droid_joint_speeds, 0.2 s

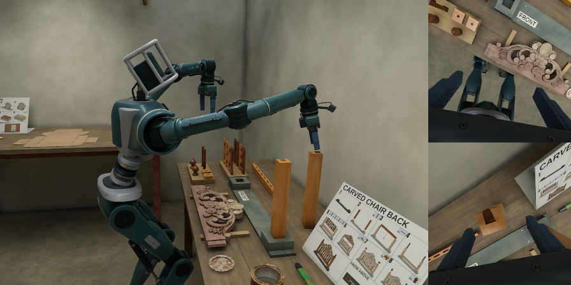R joints 112 42 -102 43 -89 92 33, 612 -466 1080, 21 -14 -97, -55 -83 1, 80. L joints 130 16 -91 94 -51 97 -101, 352 9 1153, 0 0 -100, 0 -100 0, 110. Torso joints 342. Base. Camera -289 -1405 1419, 42 87 -27, 90 -43 2

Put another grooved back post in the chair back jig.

[-0.16, -0.19, 0.08, -0.36, 0.07, -0.16, -0.56, 0.27, 0.00, 0.00, 0.00, 0.00, 0.00, 0.00, 0.00, 0.00, 0.000, 0.000, 0.000, 0.00]
